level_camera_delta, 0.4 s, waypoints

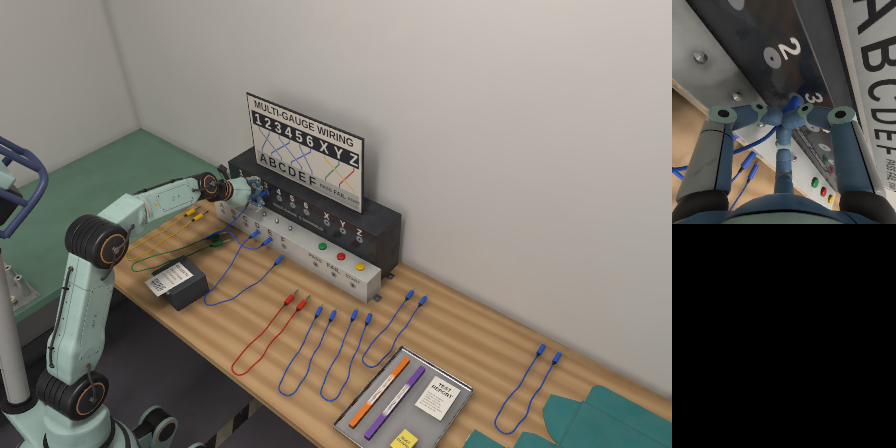R -265 1030 1353, 50 61 61, 86 -40 -32, 1, tips 0 -10 132, 5 3 129, -9 5 132. Base. Camera 1186, -2 65 76, 100 3 0

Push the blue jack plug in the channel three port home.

R499500499500500500508t500494500i508504504m496502500 B500500500
